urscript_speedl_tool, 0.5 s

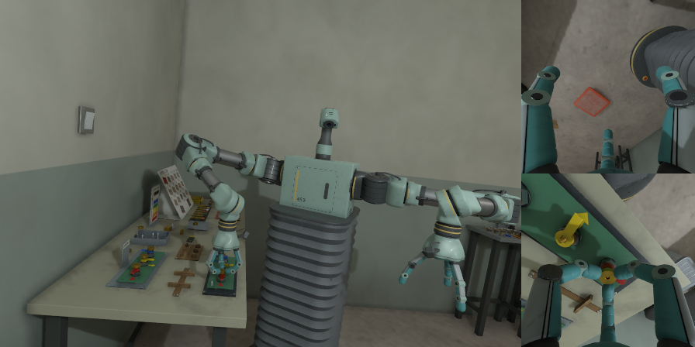R -78 443 919, 0 100 0, 28 0 -96, 21, tips 0 -19 132, 15 9 133, -16 9 132. L 516 338 743, 0 100 0, -93 0 37, 142, tips 0 82 147, 71 -41 147, -71 -41 147. Base. Camera 488, 1 11 99, 99 -11 0

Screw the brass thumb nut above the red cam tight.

speedl(in_tool([0.000, 0.001, 0.001, 0.00, 0.00, 0.25]), a=5) # right
rq_move(247) # right
set_thumb([0.000, 0.011, -0.007]) # right
set_index([-0.015, -0.007, -0.011]) # right
set_middle([0.013, -0.007, -0.009]) # right
speedl(in_tool([0.000, 0.000, 0.000, 0.00, 0.00, 0.00]), a=5) # left
rq_move(0) # left
set_thumb([0.000, 0.000, 0.000]) # left
set_index([0.000, 0.000, 0.000]) # left
set_middle([0.000, 0.000, 0.000]) # left
set_base([0.000, 0.000, 0.000])
